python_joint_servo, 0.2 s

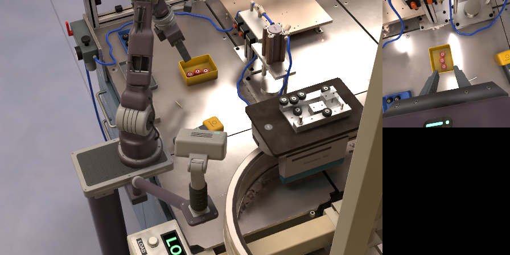R joints -49 25 23 121 -47 39 109, 363 314 129, 33 0 -94, -1 -100 -1, 43. Camera -138 -1146 1457, 22 64 -74, 93 -37 -4
arm.servo_j([-0.861, 0.439, 0.402, 2.104, -0.828, 0.679, 1.900])
arm.gripper.move(0.043)

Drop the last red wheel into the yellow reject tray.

arm.servo_j([-0.833, 0.342, 0.456, 2.107, -0.716, 0.756, 1.808])
